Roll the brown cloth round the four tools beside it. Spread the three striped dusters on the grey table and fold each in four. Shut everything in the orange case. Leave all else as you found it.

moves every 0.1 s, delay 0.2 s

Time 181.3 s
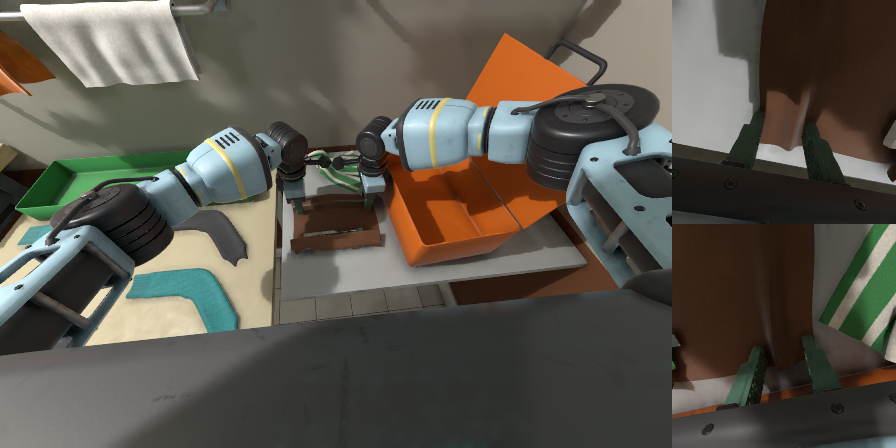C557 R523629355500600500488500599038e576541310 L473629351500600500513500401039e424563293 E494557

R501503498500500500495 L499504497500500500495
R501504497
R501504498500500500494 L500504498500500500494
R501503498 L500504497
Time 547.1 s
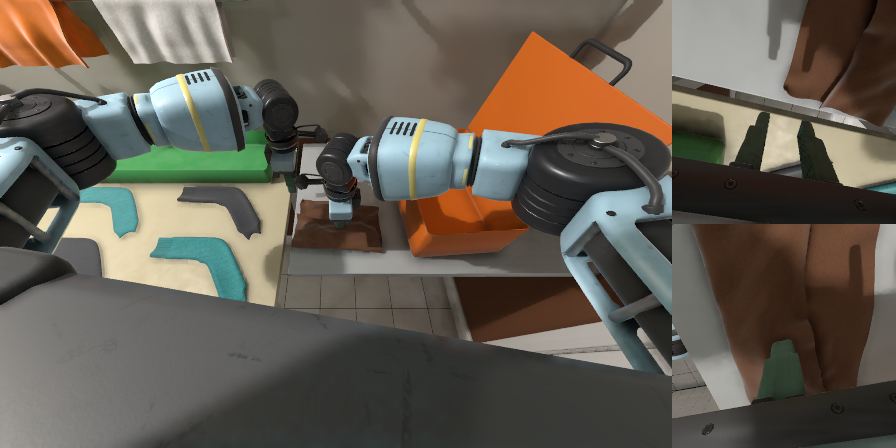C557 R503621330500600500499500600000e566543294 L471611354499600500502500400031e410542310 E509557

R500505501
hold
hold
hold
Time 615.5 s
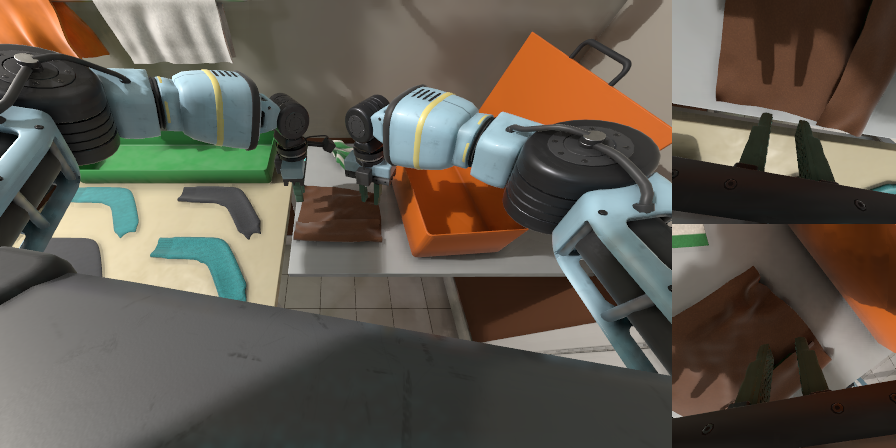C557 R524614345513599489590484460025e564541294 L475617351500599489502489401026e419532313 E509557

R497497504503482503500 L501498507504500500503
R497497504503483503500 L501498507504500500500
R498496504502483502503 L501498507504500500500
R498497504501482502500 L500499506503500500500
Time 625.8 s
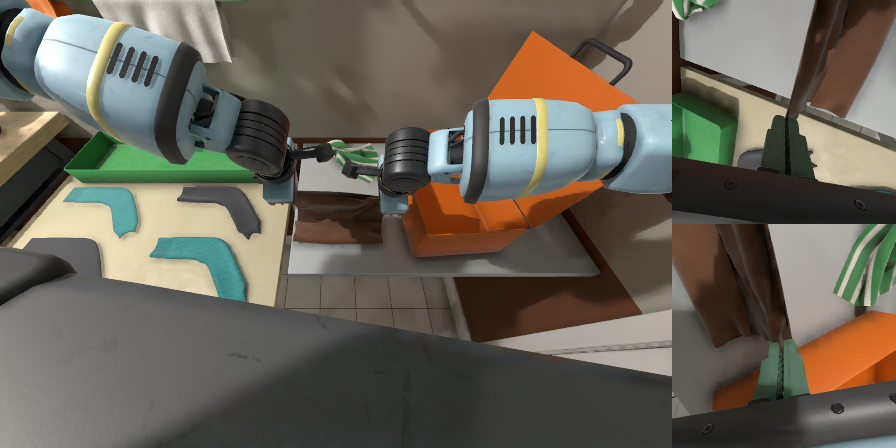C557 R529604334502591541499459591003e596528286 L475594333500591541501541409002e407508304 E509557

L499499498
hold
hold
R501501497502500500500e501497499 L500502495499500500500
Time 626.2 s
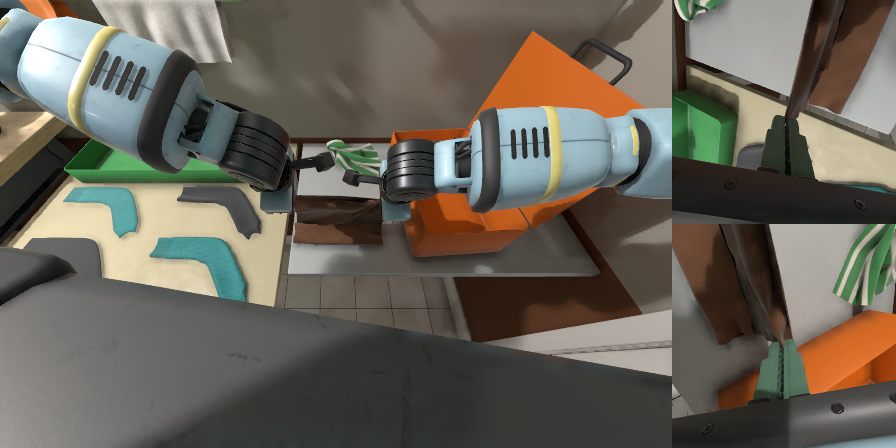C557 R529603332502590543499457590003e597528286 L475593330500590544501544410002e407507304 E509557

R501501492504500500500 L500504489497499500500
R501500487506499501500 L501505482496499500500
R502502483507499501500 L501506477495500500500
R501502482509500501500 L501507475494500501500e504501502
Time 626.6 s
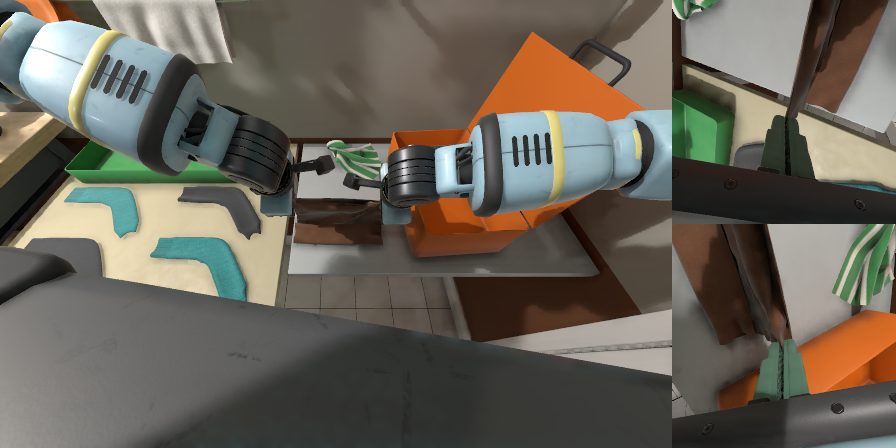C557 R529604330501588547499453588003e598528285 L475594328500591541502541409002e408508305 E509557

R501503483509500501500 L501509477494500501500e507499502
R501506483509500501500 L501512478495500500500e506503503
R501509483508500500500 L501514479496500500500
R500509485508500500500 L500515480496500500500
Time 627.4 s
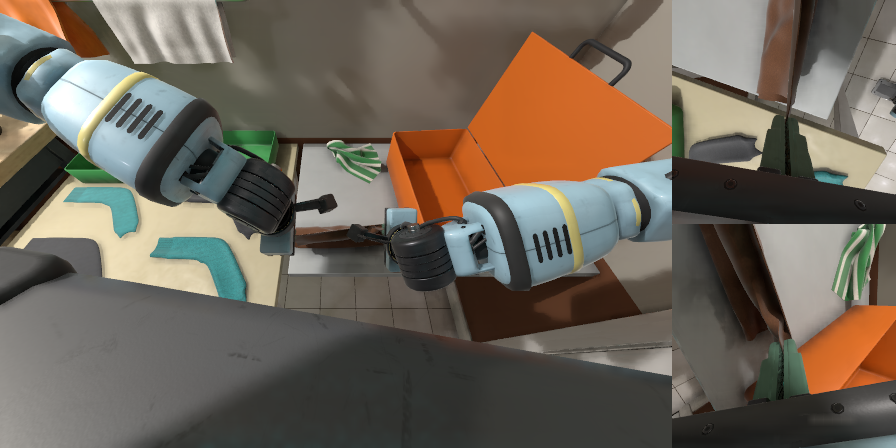C557 R530609315498574567499433574003e600538285 L476604309499596529502529404002e412514308 E509557

R500516491508500500500e491521502 L500522490504500500500
R500516492508500500500e490520502 L500522493505500500500
R500517495508500500500e492520501 L500522495506500500500
R500517498508500500500 L500523497508500500500e513527507
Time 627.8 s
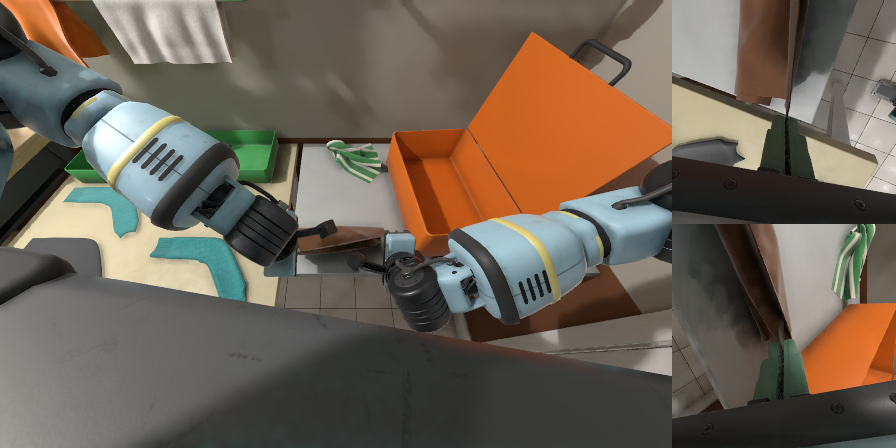C557 R529615311498565576499424565003e597547286 L476613304499594533502533406002e417521311 E509557

R500517501507500500500e496525496 L501522499509500500500e509536505
R500514502506500500500e500524494 L500518501508500500500e505534503
R501510502504500500500e502518494 L500512501507500500500e503524501
R501506500502500500500 L500506500e502514500
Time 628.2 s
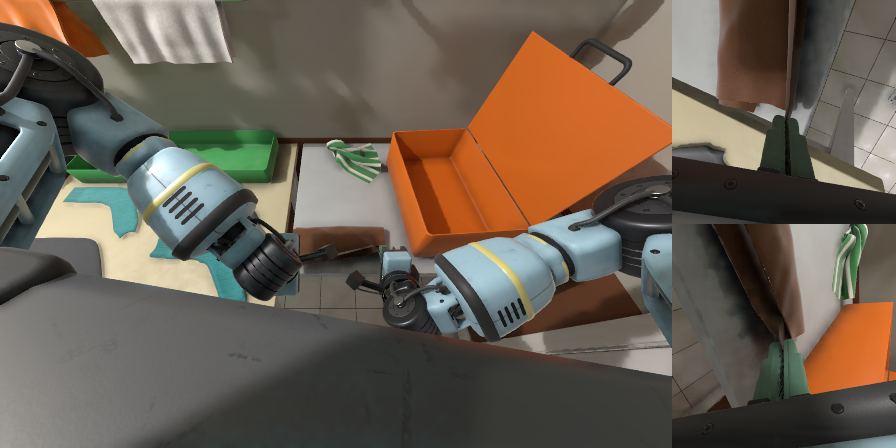C557 R529623310498557582499418557003e595556284 L476623303499590544502544410002e421534313 E509557

L500502500
R500500500
hold
hold
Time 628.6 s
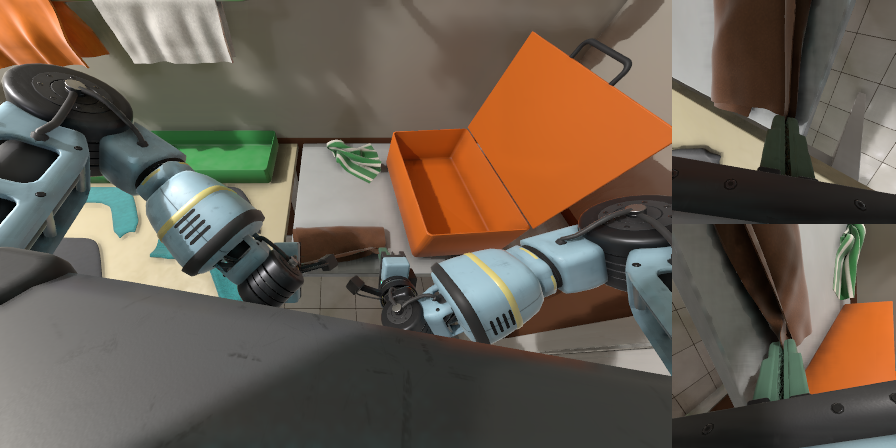C557 R530625310498554584499416554003e596559284 L476625303499588548502548412002e421538314 E509557

hold
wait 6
R500499500501500500510 L500499500500500500510
R500498499501501500513 L500498500500500500513
R500498497 L500498499
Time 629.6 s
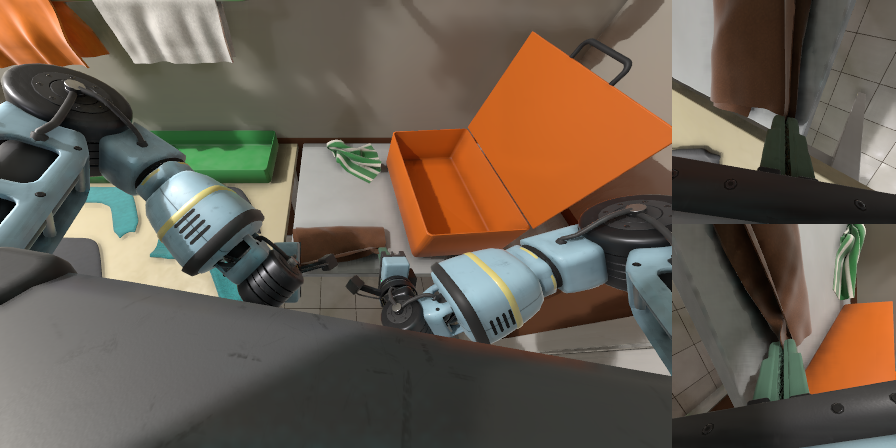C557 R530624311498554584499416554008e596559284 L476625303499588548502548412003e421538314 E509557

R499497496 L500498498
R499498494499500499500 L500498497501500500500
R500499491498500499500 L500499496
R500500489498500500500 L500500496
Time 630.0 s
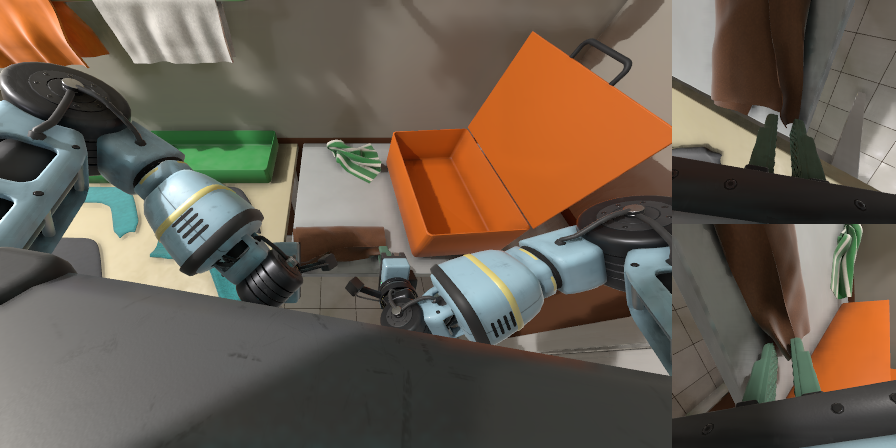C557 R529623309499554584499416554016e595559284 L476624302499588548502548412015e421537314 E509557

R500500489498500500500 L500500496500500501503
R500500489498500500500 L500500495
R500499489497500500504 L500499495499500500500
R500496491493500500500 L500497496498500500500
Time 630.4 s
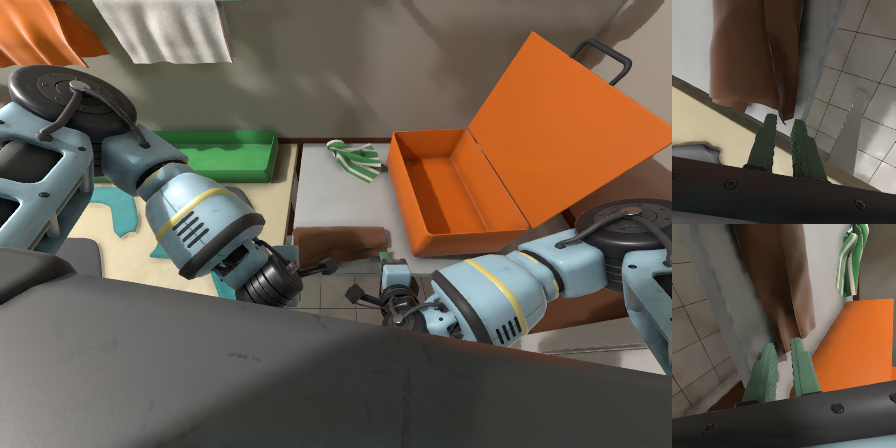C557 R529623304499557582499418557016e595560283 L476624300499588548501548412018e423538314 E509557

R499492493490500500504e504486502 L499494497496500500500
R499489496487500500500 L497491498495500500500
R499488497485500500506 L496489498494500500503
R499487499484500499500 L495489499492500500500
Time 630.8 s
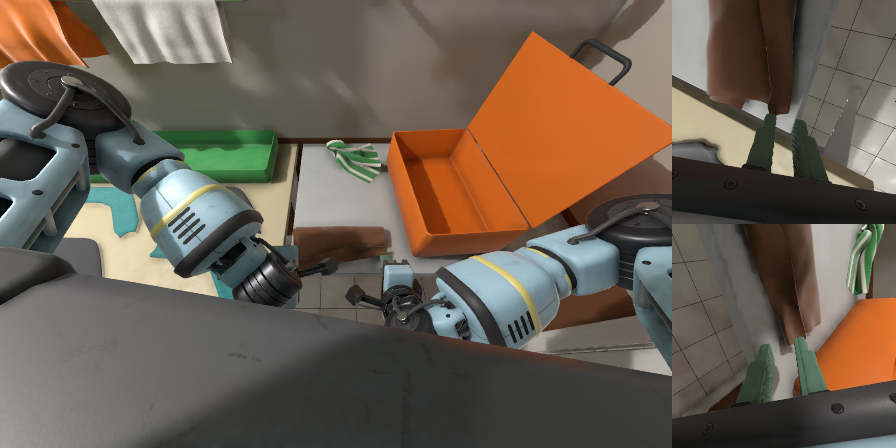C557 R529620301499568574499426568023e597556284 L475621299499590544501544410018e420536313 E509557

R499486500484500499507 L494488502490500500500
R500486502484500500500 L491488503489500500500e474479492
R500487504484500500504 L490488504488500500503e475480490
R500490503487501500500 L492490503490499500500e479486491
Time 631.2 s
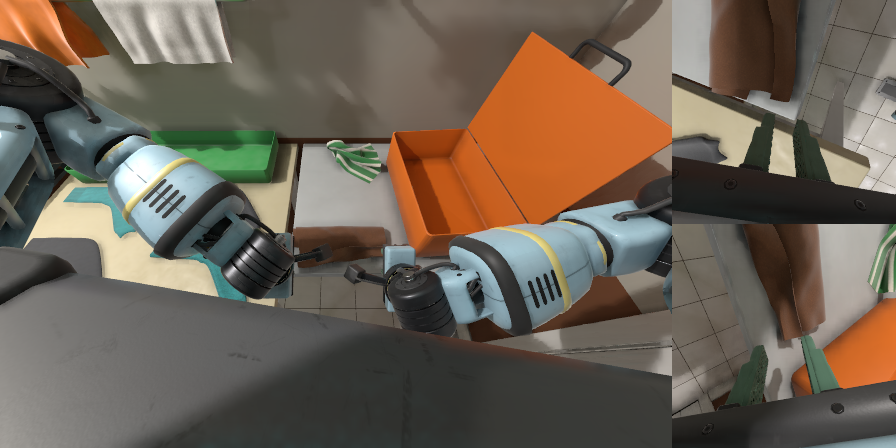C557 R529614301499583556498444583036e601547283 L472616299499595531501531405021e411528311 E509557

R500493502491500500500 L495492502493499499500e486491493
R500496501 L497497501496500499500
R500499500498500500500
hold
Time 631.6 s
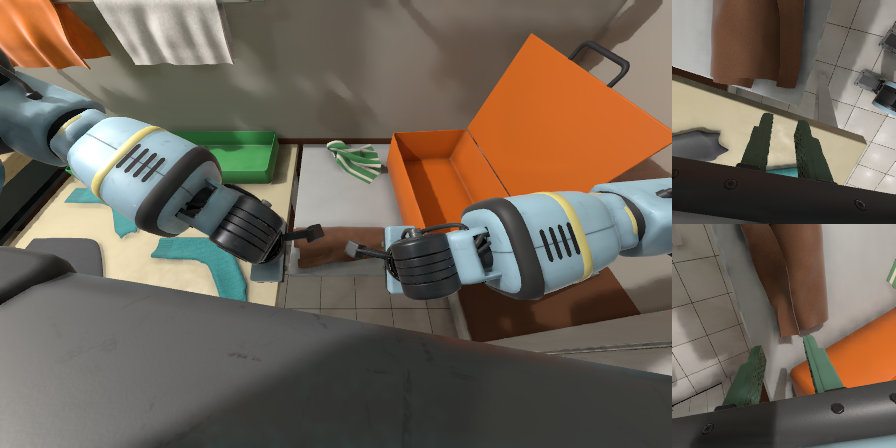C557 R529611301500590544498456590040e603542283 L470613300500598520502520402024e404524308 E509557

L500500500
R500501501500500500490e498497501 L501500501500500501494
R496503508498500500500 L506503505501500501500
R491505515494500500477 L512506510502500500492
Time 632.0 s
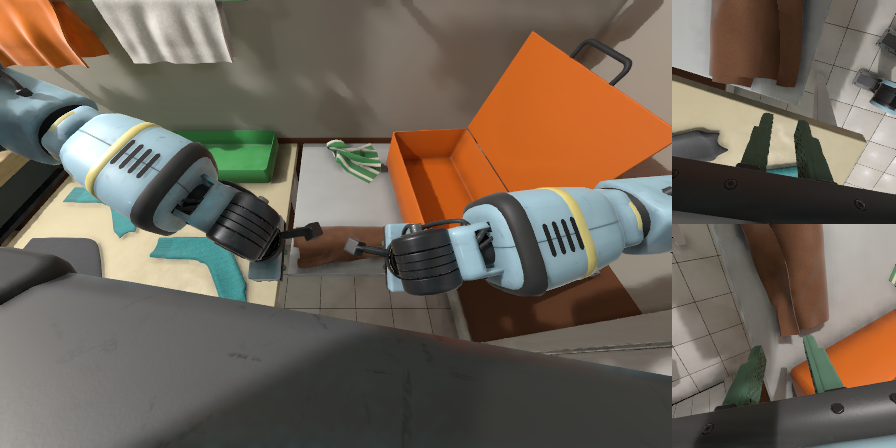C557 R529611302500590543498457590038e602541283 L470613300499598520502520402018e405524308 E509557

R487507521491500500500 L517508514502500500500
R485508525490500500484 L520509516502500500490
R484508525490500501500 L521510516502500500500
R486508523491500501500 L519510515503500500500
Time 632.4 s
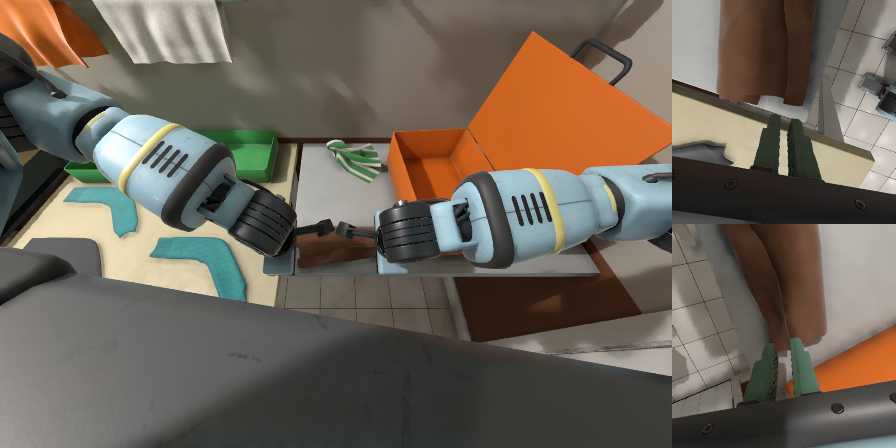C557 R524613310500594533498467594001e597541286 L477616306499597523502523403000e412526311 E509557

R490510516493500500500 L514511512504500500500
R494512509495500500500 L509512509504500500500
R497511505496500500500 L505512505503500500500
R499510503 L504511503503500499500
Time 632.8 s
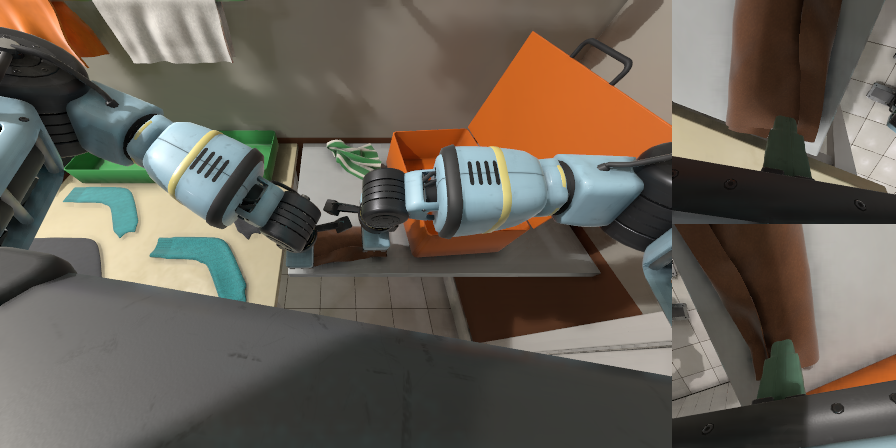C557 R519618318500597522499478597000e591544289 L483621311498596527502527404000e419530313 E509557

R499508500499500500500 L502510501e505504501
R500507497 L500508500e504504500
R500506494 L500505497e503504500
R500506490 L500504493
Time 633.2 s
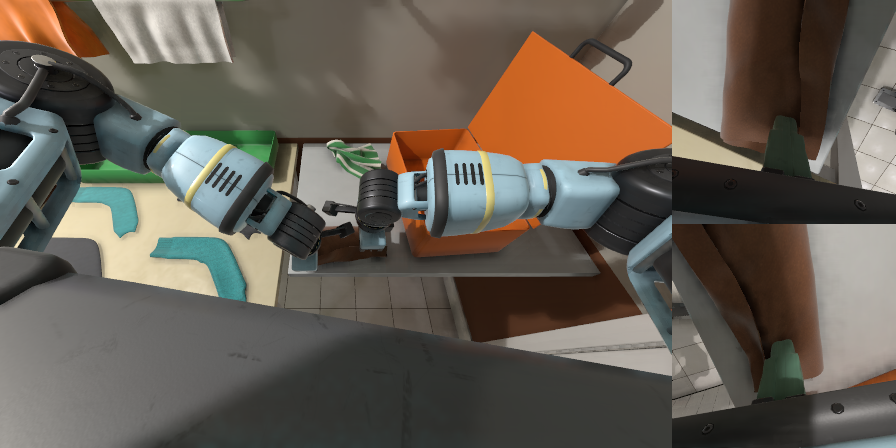C557 R519622318500598520498480598000e590546289 L484626312499595530502530405000e421533314 E509557

R500505488 L500502491499501500500
R500505488 L500501490498501500500
R500506488 L501501489497500500500
R500506488e501501500 L501500489497500500500
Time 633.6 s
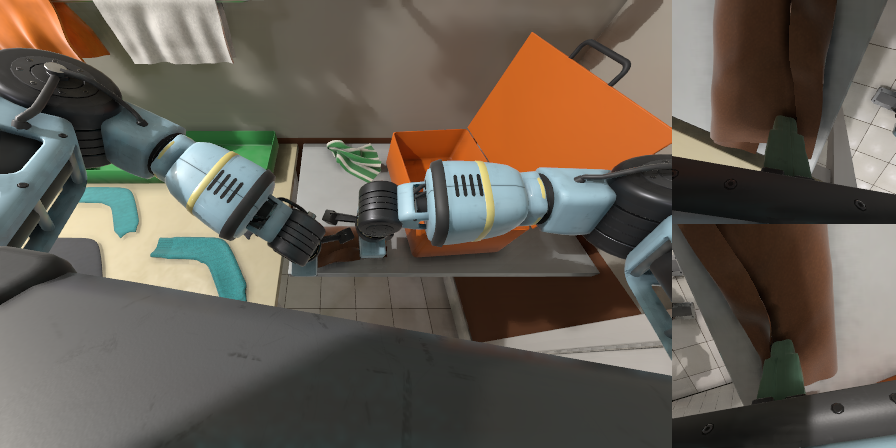C557 R519624313500598520498480598000e590548288 L484627309499596528501528404000e422534314 E509557

R501505487e502500500 L500500489498500500500
R500503486 L499500488
R500502485 L500500487499500500500
R500502485 L501500488
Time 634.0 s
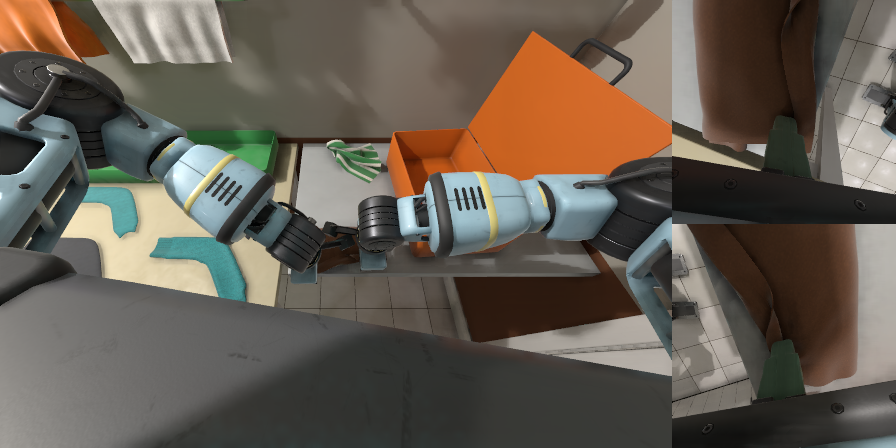C557 R519626307500598520499480598000e591548288 L484626304499597525502526403000e422535314 E509557

R501501486500500500500 L500499489
R501498488 L499496490
R500492492 L497491494e499490500
R499486496 L496486498e496486499
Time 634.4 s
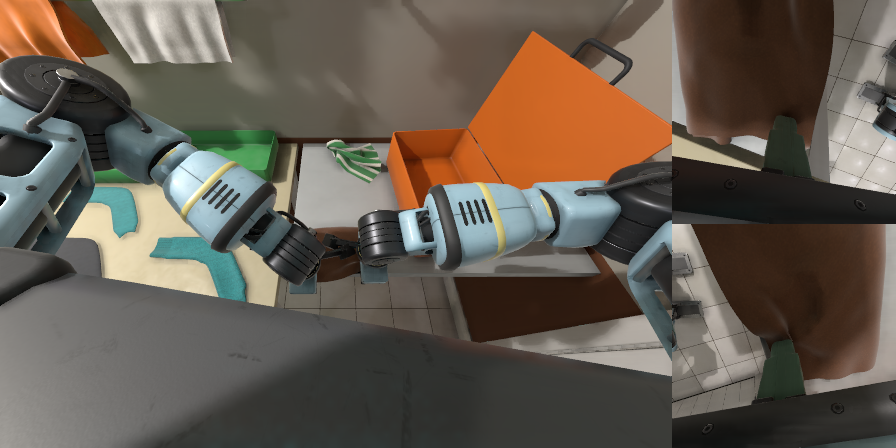C557 R519626301500598520498480598000e592549287 L484626299499597525502525403000e423536314 E509557

R500485498 L496485500
R500488498 L497488500
R500493499 L498493500
hold
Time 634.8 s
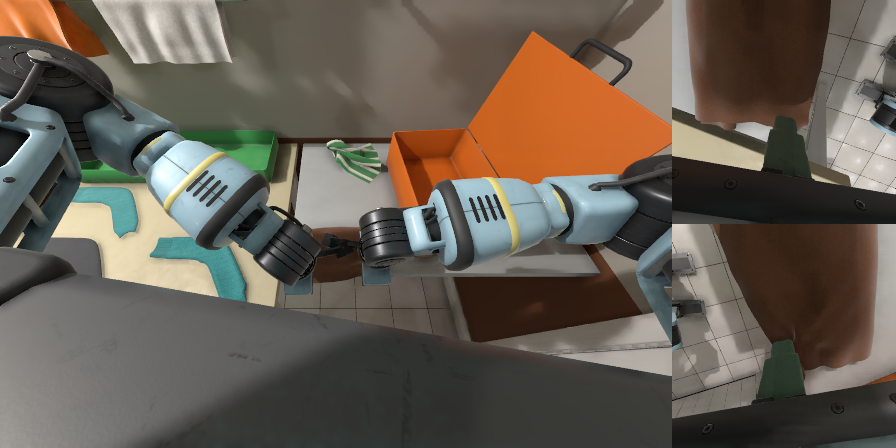C557 R519620300500598520499480598000e593546288 L483620298499597525502525403000e421531313 E509557

L500500500
hold
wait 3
R498499504499500500511 L495498502499500500510
R496498508498500500532 L489495504498500500513
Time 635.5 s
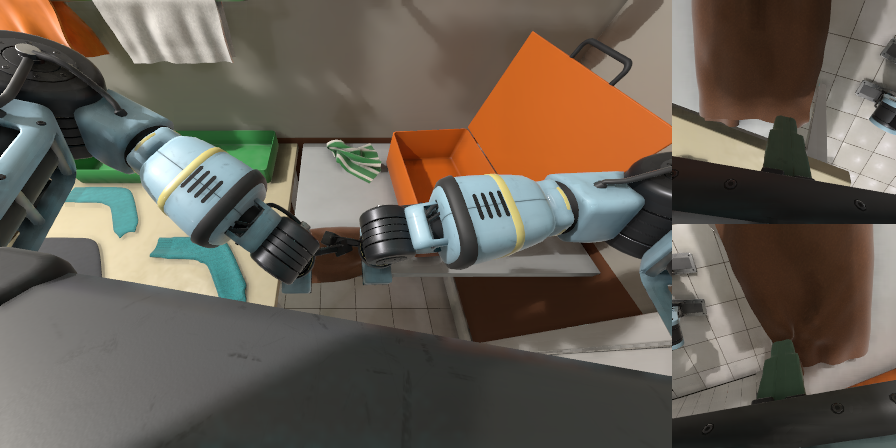C557 R519620300500598520498480598000e593545288 L482619298499597525502525403000e421530313 E509557

R494496513496500500500 L482492505496500500500
R492496517495499500532 L477490506495500500507
R491496519494499500500 L475489508494499500500
R491497519494500500517 L476489508494498500504
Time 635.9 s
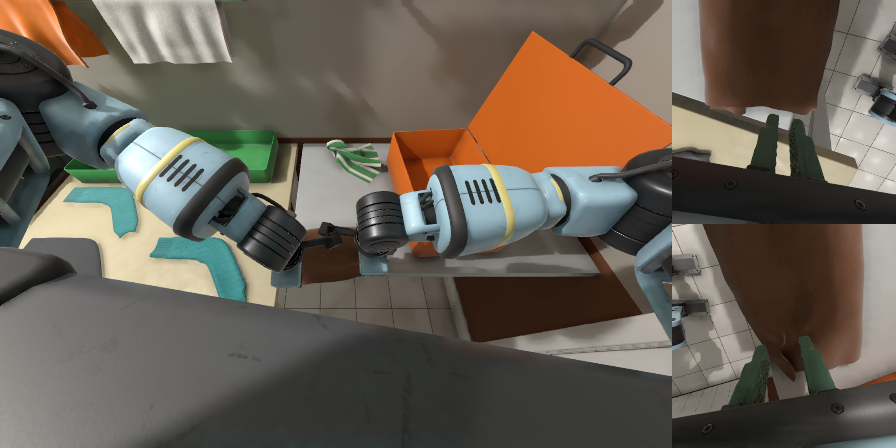C557 R516618305500599515498485599046e590545289 L475616300499598520502520402020e411527310 E509557

R490499521494500500500e485498505 L477488509495496500500e470488485
R490502522495500500510 L478488510495495499504e472489484
R490502522495500500500 L478487511495495499500
R491503520495500500505 L479488511495495500500
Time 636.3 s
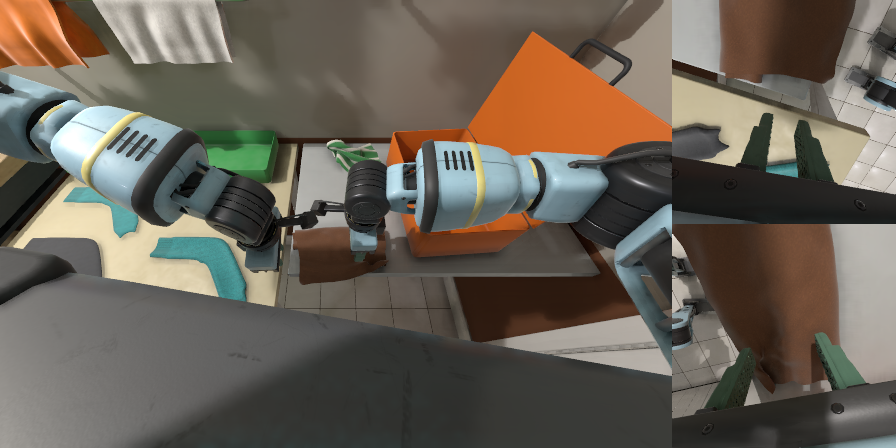C557 R512618315500600506498494600073e584545291 L465611304500599512507512401028e397522304 E509557

R492502517496500500500 L483489509496495500500
R494502512498500500500 L489493506497496500500
R497501506499500500500 L494496504
L498499501500500500503
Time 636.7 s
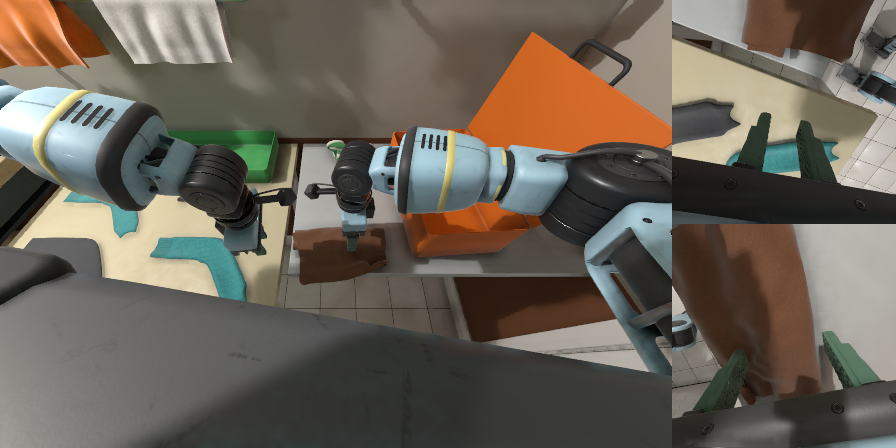C557 R509619322500600500498500600078e577547292 L458607308500600505514505401028e389521298 E509557

L500500500500500500500
hold
hold
hold
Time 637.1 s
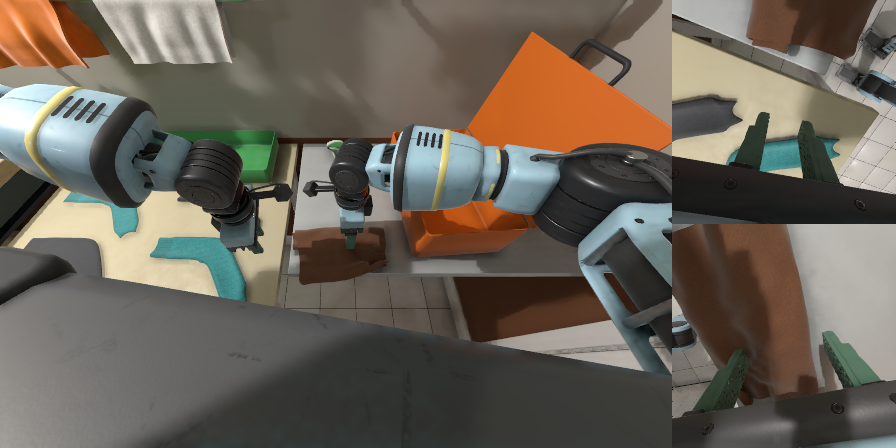C557 R509619323500600500498500600078e577547292 L458607308500600505514505401031e388521298 E509557

R501503500
R501507500
R501510499
R501511499500501500500
R501510499
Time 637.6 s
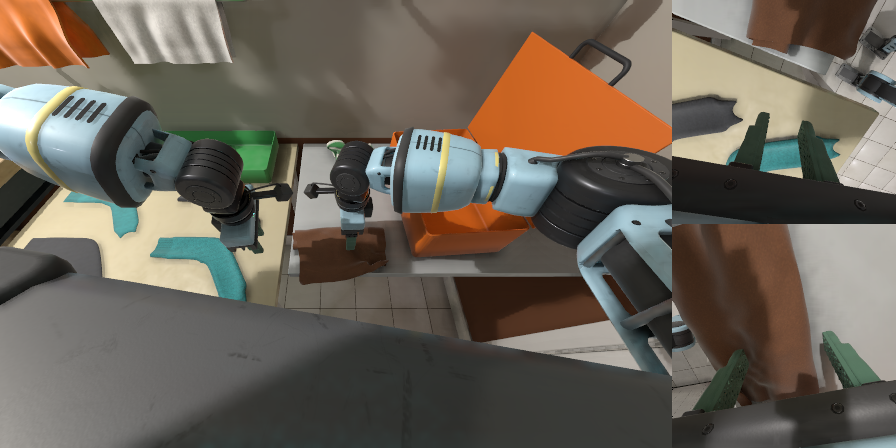C557 R509622323500600500498500600078e577548292 L458607308500600505514505401031e388521298 E509557

R501508499
R501504500
hold
R500500500
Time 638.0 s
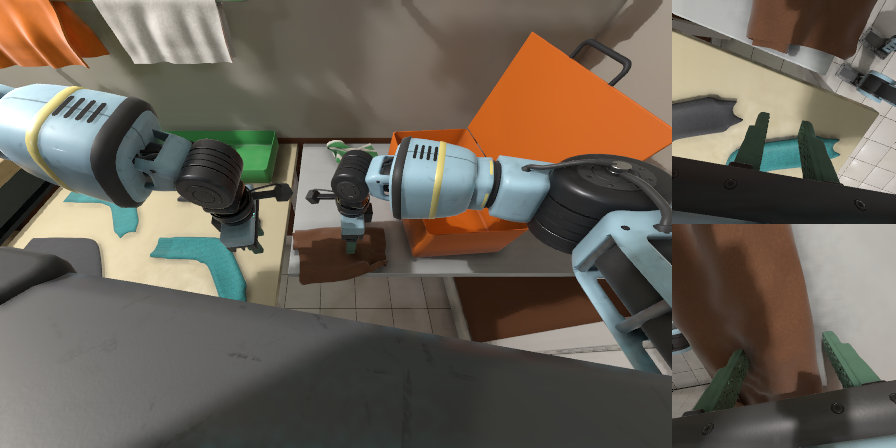C557 R509625322500600500499500600078e577550292 L458607308500600505514505401031e388521298 E509557

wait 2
R500502500
R500503500
R500504500
R500504500
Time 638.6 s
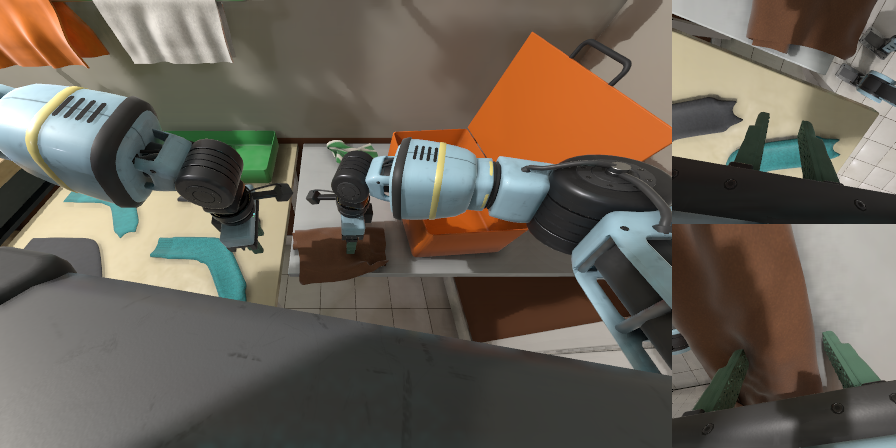C557 R509626322500600500499500600078e577551292 L458607308500600505514505401031e388521298 E509557

R500504500
R500503500
R499502500
hold
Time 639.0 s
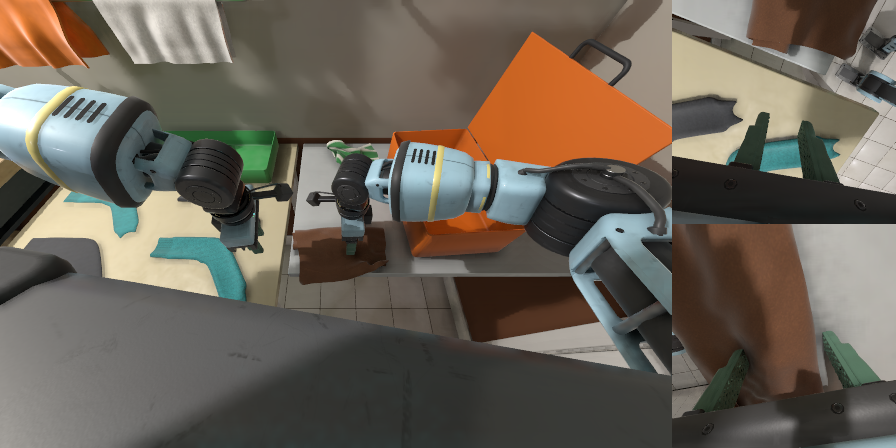C557 R509627322500600500499500600078e576552292 L458607308500600505514505401031e388521298 E509557

hold
hold
R501500500500500500496
R501500501
R500500501500500500496
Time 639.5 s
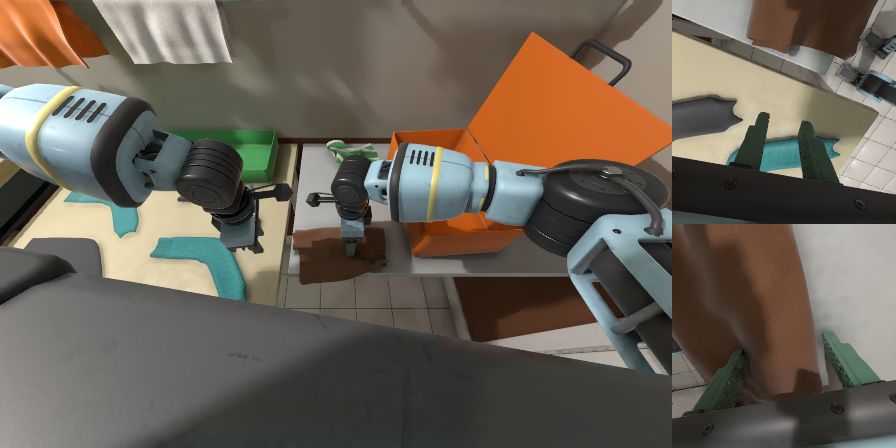C557 R509627322500600500499500600078e576552292 L458607308500600505514505401031e388521298 E509557

R499500501
R500500501500500500496
hold
R500500500500500500496
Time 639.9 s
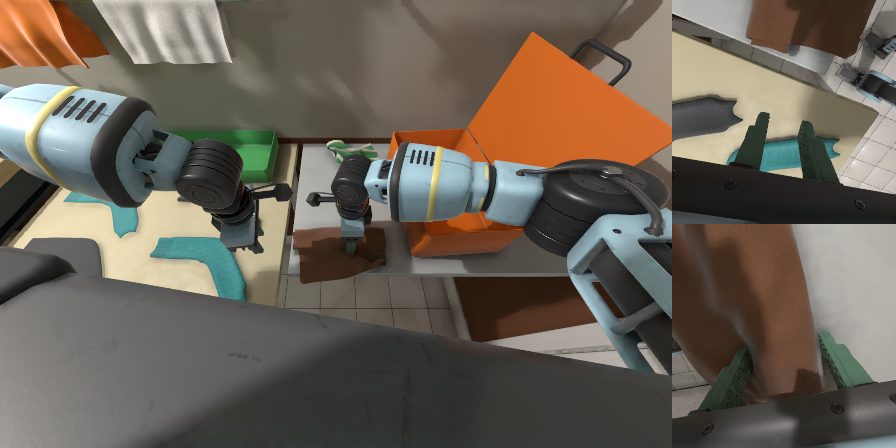C557 R509627323500600500498500600067e576552292 L458607308500600505514505401031e388521298 E509557

hold
R500500500500500500496
hold
R500500500500500500496
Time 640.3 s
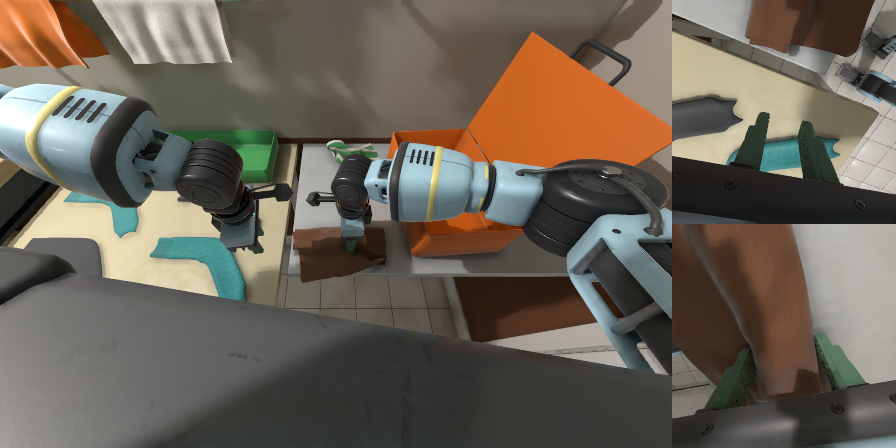C557 R509627323500600500498500600059e576552292 L458607308500600505514505401031e388521298 E509557

hold
R500501500500500500496
hold
R500501500500500500496
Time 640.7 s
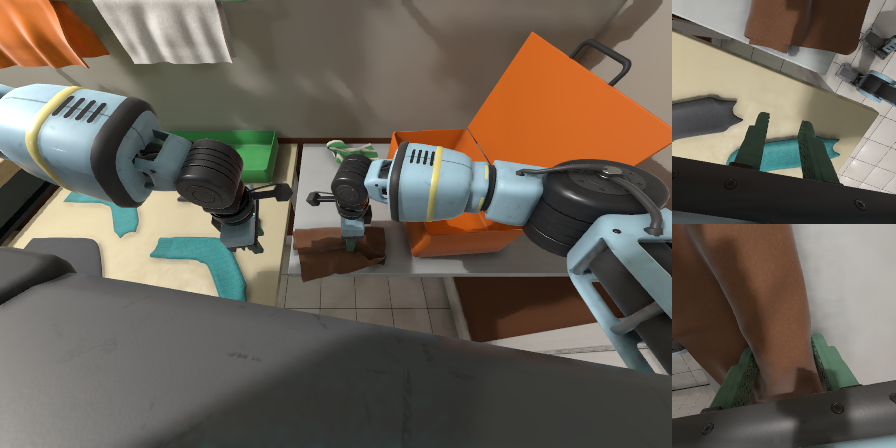C557 R509627323500600500498500600055e576552292 L458607308500600505514505401031e388521298 E509557

hold
R500500500500500500496
hold
R500500500500500500497
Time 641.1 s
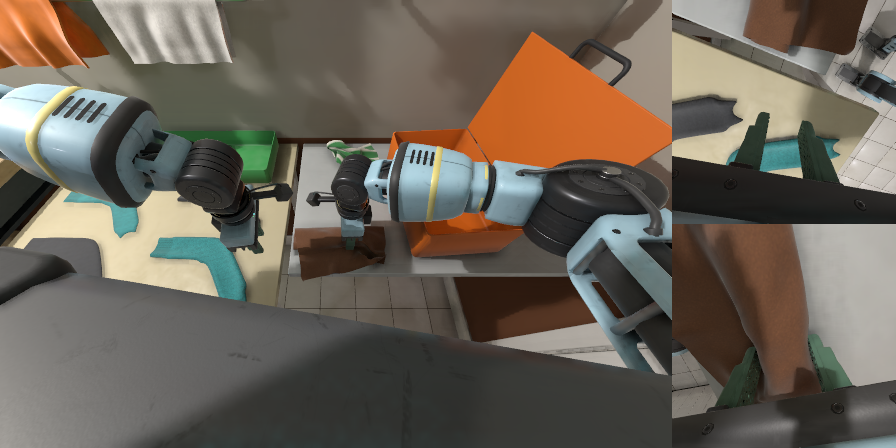C557 R509627323500600500498500600046e576552292 L458607308500600505514505401031e388521298 E509557

hold
hold
hold
hold
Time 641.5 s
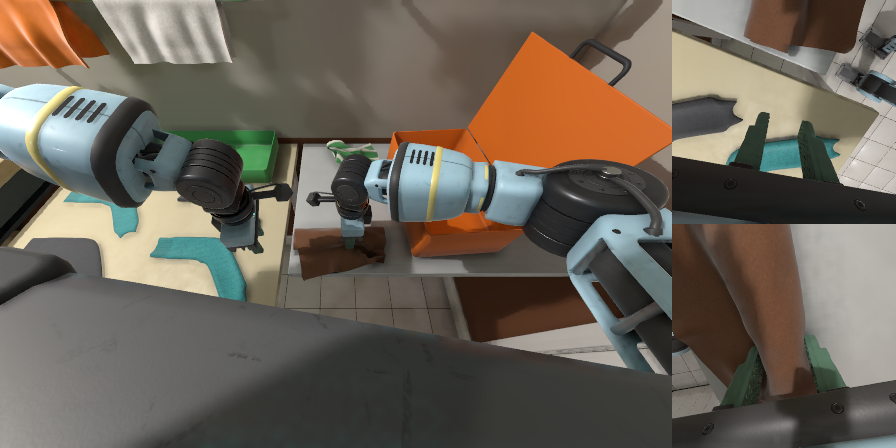C557 R509627323500600500498500600043e576552292 L458607308500600505514505401031e388521298 E509557

hold
R500500500500500500496
hold
R500500500500500500496
hold
R500500500500500500496
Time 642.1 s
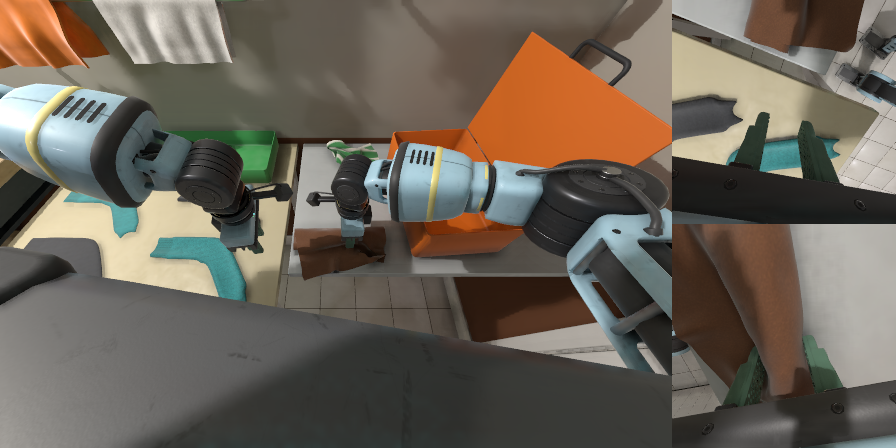C557 R509627323500600500498500600038e576552292 L458607308500600505514505401031e388521298 E509557

hold
hold
hold
R500498500
R501496500
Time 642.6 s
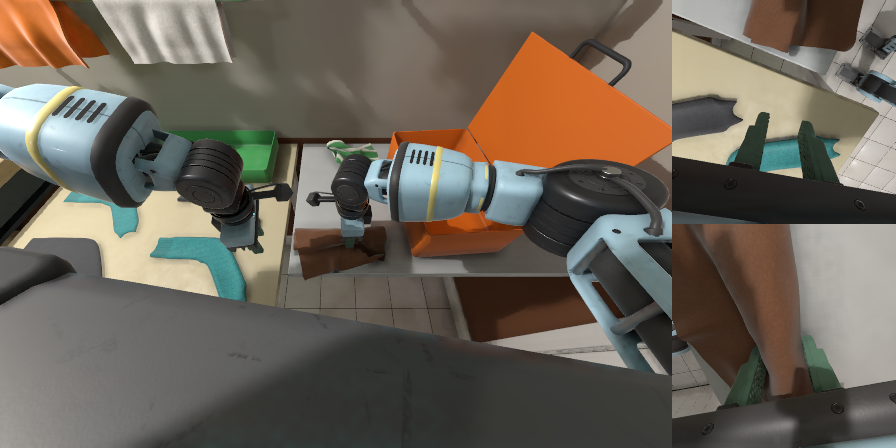C557 R509627323500600500498500600038e576552292 L458607308500600505514505401031e388521298 E509557

R501494501
R501493501
R501491500
R501490500500500500496
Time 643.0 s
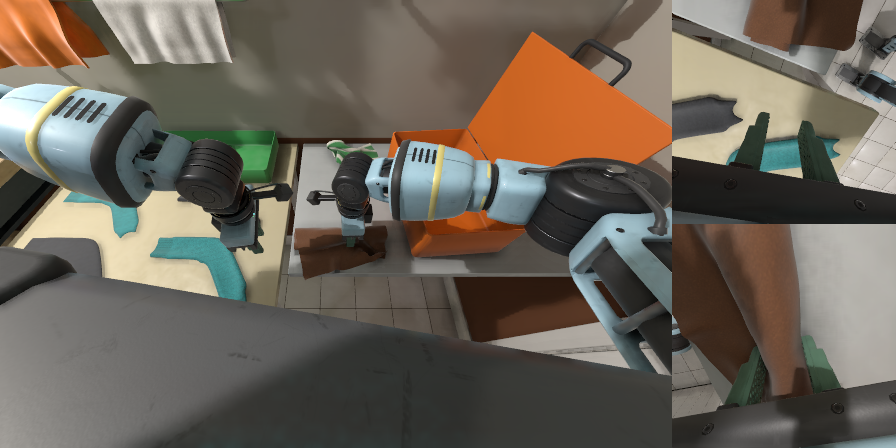C557 R510626323500600500499500600037e577551292 L458607308500600505514505401031e388521298 E509557

R501491501
R501492501
R501494500
R501497500
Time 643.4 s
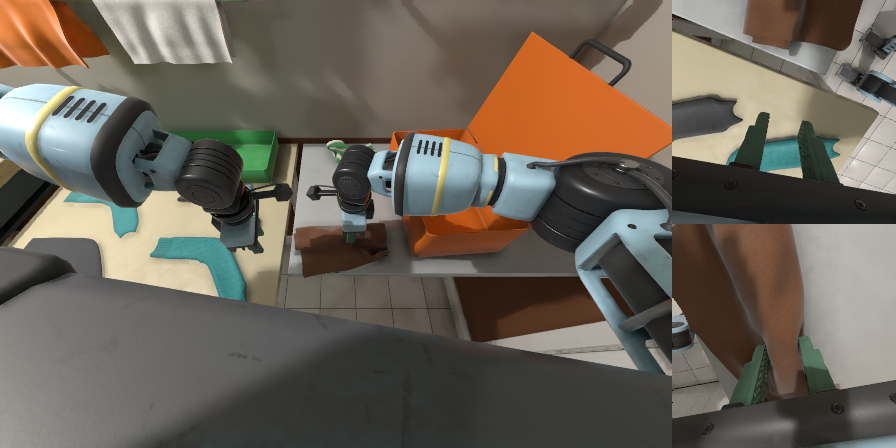C557 R510622323500600500498500600032e578549292 L458607308500600505514505401031e388521298 E509557

hold
hold
hold
hold
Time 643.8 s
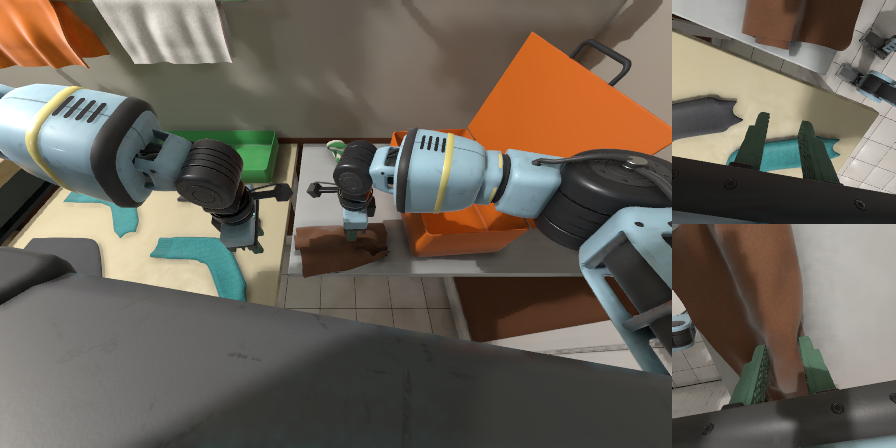C557 R510620323500600500498500600032e578548292 L458607308500600505514505401031e388521298 E509557

hold
R500500500500500500509
R500500500500500500522
hold
R500500500500500500520
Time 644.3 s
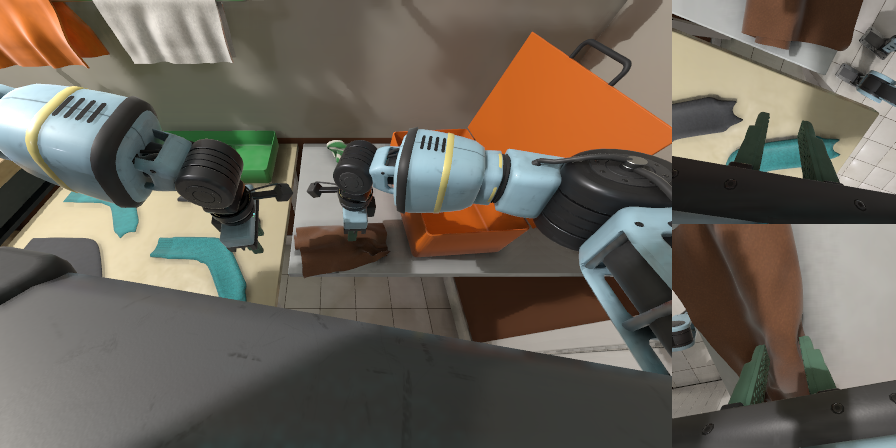C557 R510620323500600500499500600047e578548292 L458607308500600505514505401031e388521298 E509557

hold
R500500500500500500509
hold
hold
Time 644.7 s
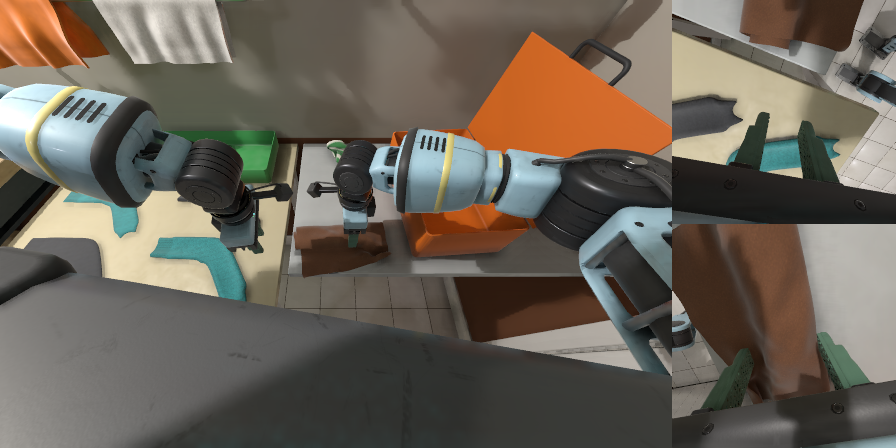C557 R510620323500600500499500600076e578548292 L458607308500600505514505401031e388521298 E509557

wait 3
R499504501
R498508502
R497509502499499500500
R497508502
hold
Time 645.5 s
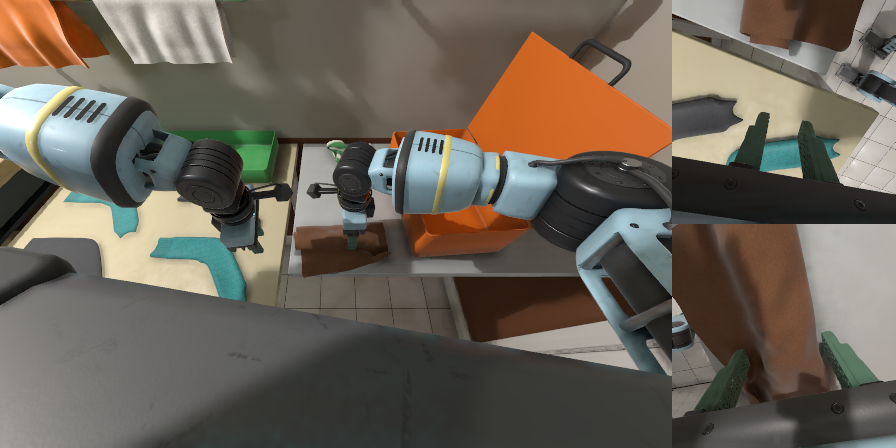C557 R510623324500600500498500600076e577550292 L458607308500600505514505401031e388521298 E509557

hold
R500500500
hold
hold
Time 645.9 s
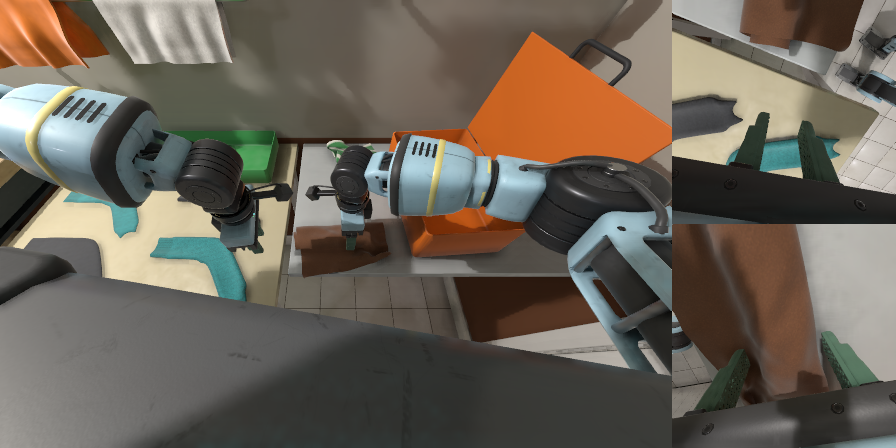C557 R509624324500600499498501600076e576551292 L458607308500600505514505401031e388521298 E509557

R500502500
R500504500
R500506500
R500506500
R500505500
R500505500
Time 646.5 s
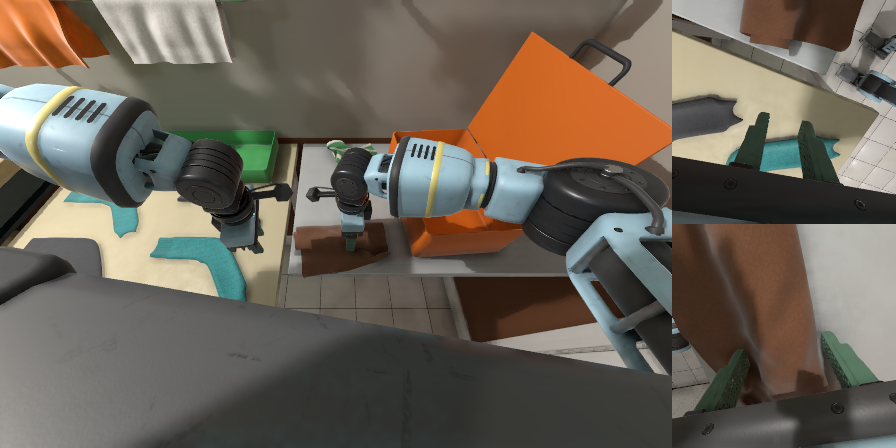C557 R509626324500600499498501600076e576552292 L458607308500600505514505401031e388521298 E509557

hold
hold
hold
R500500500500500500495
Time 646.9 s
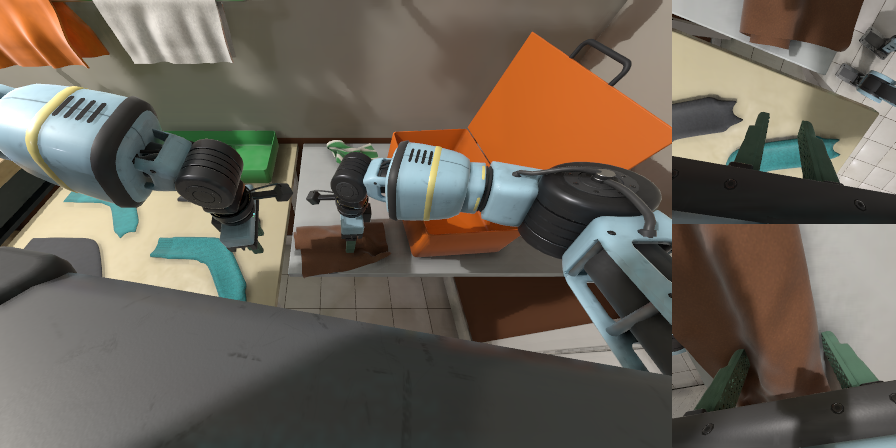C557 R509628324500600499498501600076e575553292 L458607308500600505514505401031e388521298 E509557

R500500499
R500500498
R500500497500500500495
R500500497
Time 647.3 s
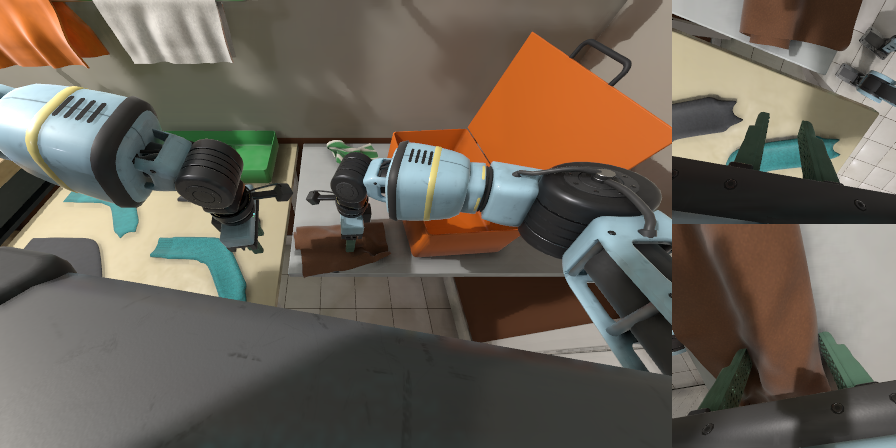C557 R509628324500600500498500600071e575553292 L458607308500600505514505401031e388521298 E509557

R500500498500500500495
hold
R501500500500500500495
hold
